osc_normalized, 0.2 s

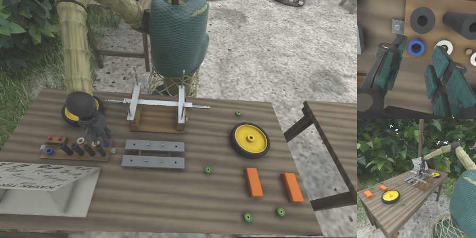R 848 -13 83, 0 0 -100, 18 -98 0, 38. Base. Camera 1081 390 768, -56 -15 -82, -36 93 8

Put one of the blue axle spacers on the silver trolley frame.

[-0.004, 0.001, -0.041, 0.000, 0.000, 0.000, 0.32, 0.000, 0.000, 0.000]
